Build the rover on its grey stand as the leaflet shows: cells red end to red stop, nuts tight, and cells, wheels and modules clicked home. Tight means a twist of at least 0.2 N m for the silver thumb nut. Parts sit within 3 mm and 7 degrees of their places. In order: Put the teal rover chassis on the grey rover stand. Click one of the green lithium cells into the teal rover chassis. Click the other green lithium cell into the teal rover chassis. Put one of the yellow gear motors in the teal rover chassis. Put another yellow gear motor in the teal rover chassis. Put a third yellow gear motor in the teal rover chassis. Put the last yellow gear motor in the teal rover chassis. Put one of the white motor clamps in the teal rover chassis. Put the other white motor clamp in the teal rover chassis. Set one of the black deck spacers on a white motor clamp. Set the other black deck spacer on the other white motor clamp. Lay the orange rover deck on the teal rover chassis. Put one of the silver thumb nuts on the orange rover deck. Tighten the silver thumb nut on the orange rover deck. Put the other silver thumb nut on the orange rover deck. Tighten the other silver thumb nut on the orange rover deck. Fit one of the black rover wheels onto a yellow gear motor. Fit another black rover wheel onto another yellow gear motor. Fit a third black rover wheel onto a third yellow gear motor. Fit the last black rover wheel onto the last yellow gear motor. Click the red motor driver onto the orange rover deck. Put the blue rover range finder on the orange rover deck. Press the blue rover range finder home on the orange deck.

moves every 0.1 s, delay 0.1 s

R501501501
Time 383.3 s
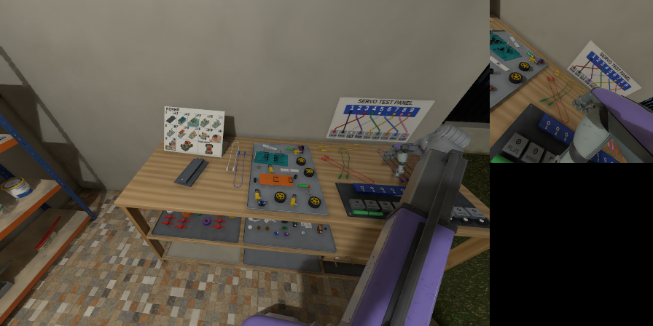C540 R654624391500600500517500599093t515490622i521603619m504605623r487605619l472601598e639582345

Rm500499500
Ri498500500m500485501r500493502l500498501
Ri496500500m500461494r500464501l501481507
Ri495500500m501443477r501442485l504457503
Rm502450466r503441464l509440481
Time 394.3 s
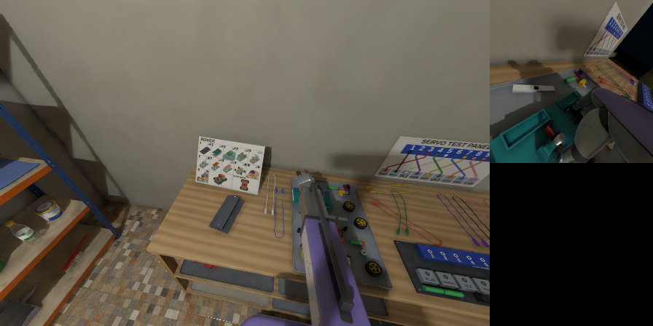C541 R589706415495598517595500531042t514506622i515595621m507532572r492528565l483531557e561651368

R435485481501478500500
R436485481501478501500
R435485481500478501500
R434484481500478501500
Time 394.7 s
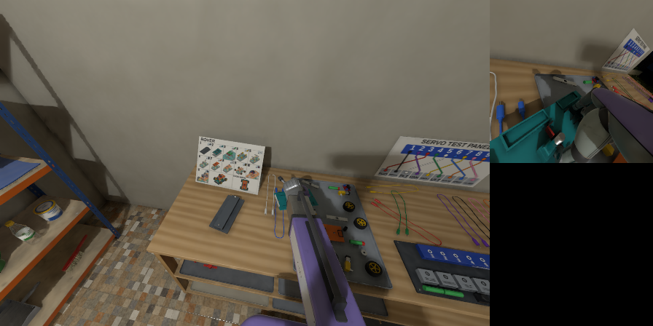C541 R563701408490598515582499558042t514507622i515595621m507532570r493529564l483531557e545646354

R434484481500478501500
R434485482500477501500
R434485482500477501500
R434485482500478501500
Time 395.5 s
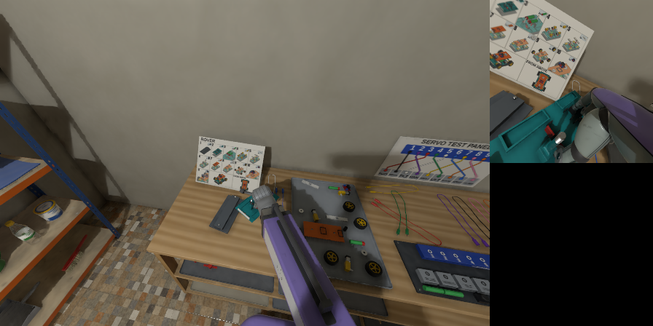C541 R509690393483598506532499595041t515507622i516594621m507532570r493529564l483531557e518638337

R448508498500478501500
R466518506500482502500
R483522510500487502500
R495519510500492501500
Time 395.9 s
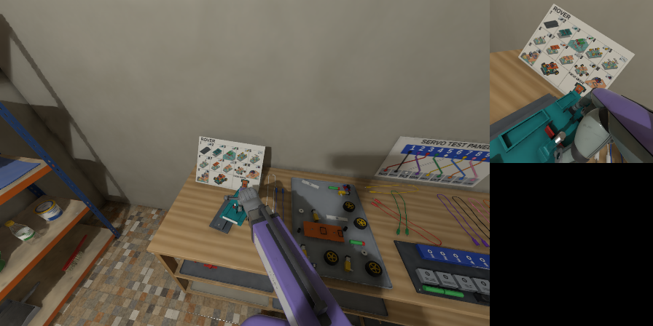C541 R491695393482598501504500600041t515507622i516594621m507532570r493529564l483531557e511643341

R500511507500496501500t503522498i500479502
R501505503
hold
hold
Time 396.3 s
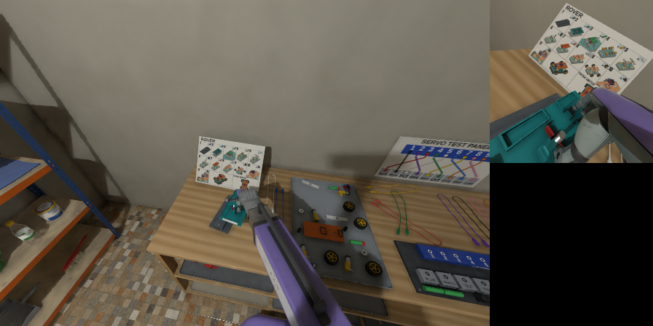C541 R490700395481598500499500600041t516507622i515594621m507532570r493529564l483531557e512646343

hold
R501499499
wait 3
R488499498t501523497
R475500498501501499500
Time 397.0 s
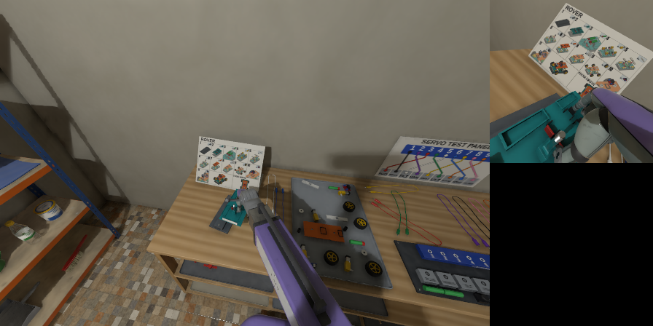C541 R489700395481598500499500600041t516507622i514594621m507532570r493529564l483531557e511646343

R467500497
R468502497501501499500
R477508497501501500500
R488514498
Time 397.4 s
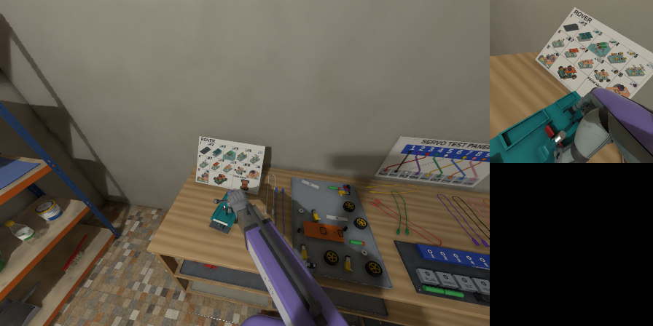C541 R477702394483599502501498600041t515507622i514594621m507532570r493529564l483531557e499648343

R496511499
hold
Rt500522497i502480502
hold
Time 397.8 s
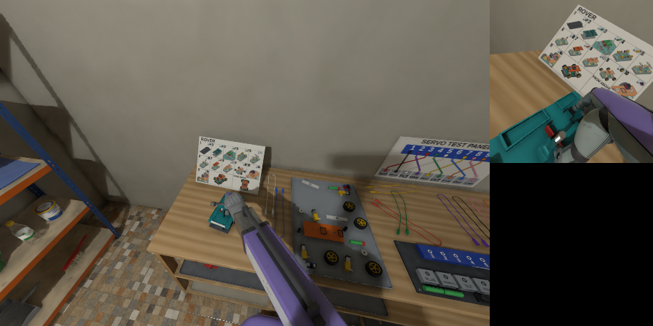C541 R475705394482598502501498600041t515507622i515594621m507532570r493529564l483531557e498650343

hold
hold
R501500499
R501501499500501500500
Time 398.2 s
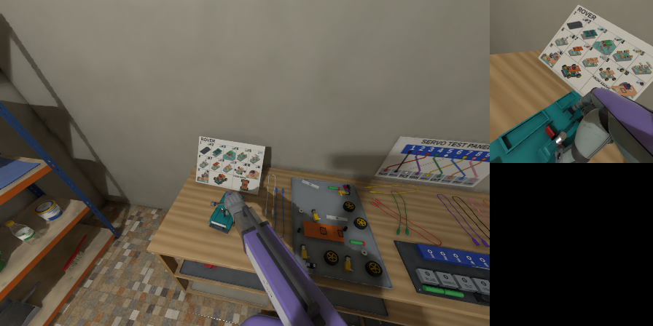C541 R475705394482598502501498600041t514507622i516594621m507532570r493529564l483531557e498650343

R501502499t503522498
R500502498
R500502498
R501502499
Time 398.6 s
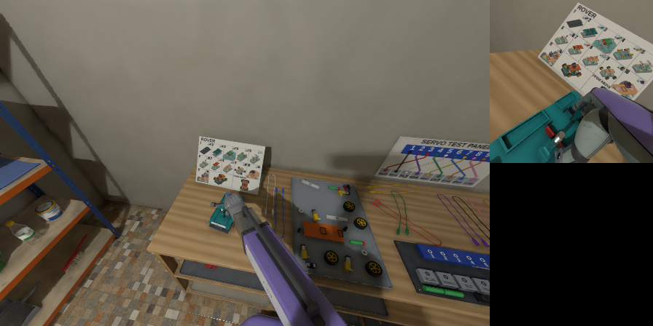C541 R475706394483598502502498600041t514507622i516594621m507532570r493529564l483531557e498652343

R501502499
R501503499
R501504499
R501499499
hold
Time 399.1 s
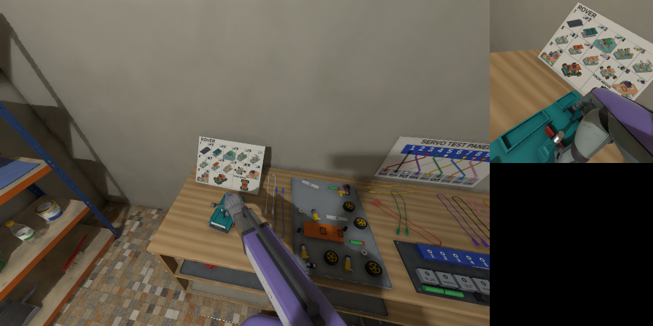C541 R475707395482598502502498600041t515507622i516594621m507532570r493529564l483531557e498652343

R500499499
hold
hold
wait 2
R501496499
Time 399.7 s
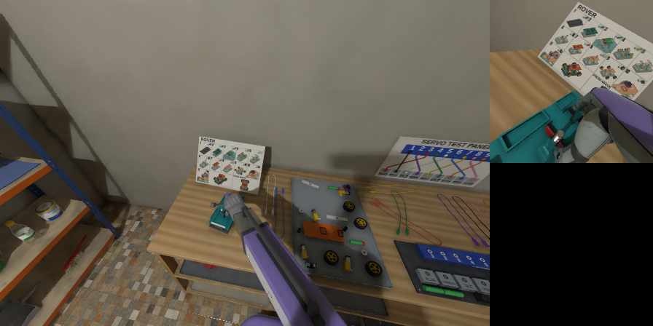C541 R475706394483598502502498600041t515507622i515594621m507532570r493529564l483531557e498652343

R501494499
R501496499501501502500
R501500498502502504500
R501502498
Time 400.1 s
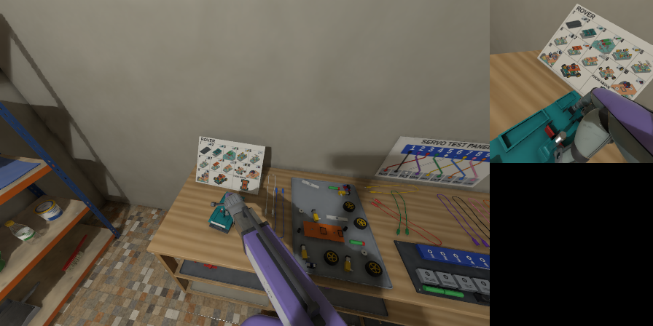C541 R475706394480598503503497600041t515507622i516594621m507532570r493529564l483531557e499651342

R501502498
R501502499
R501502499
R501502499
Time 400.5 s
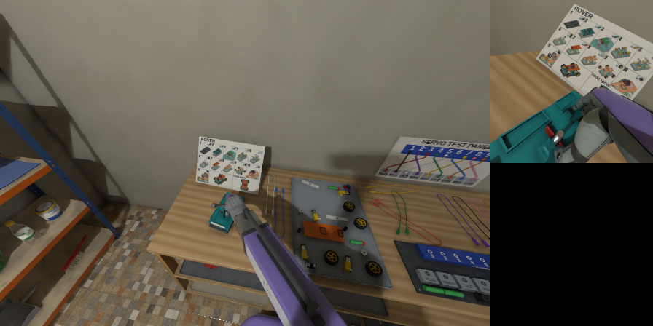C541 R476707394479598504504497600041t515507622i516594621m507532570r493529564l483531557e499653342

R500502499t503522498i500480502
R500501499
R501501499
R501501499
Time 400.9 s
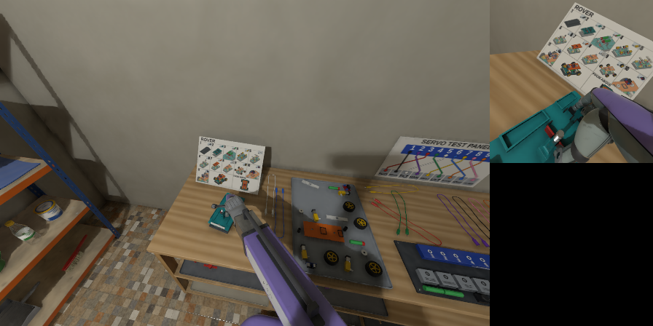C541 R475708394479598504504497600041t515507622i515594621m507532570r493529564l483531557e499654342

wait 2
Rt501511500i500490502
Rt500499500i500499500r500500501
Ri500501500r500500501
Rr500500499
Rt501500500i500501500r500500499
Rt500499500
Rt500495500i500504499m500500501r500500501
Rt500488500i500506498m500501508r499501505l499501504
Rt500488499m500501511r499501506l500500508
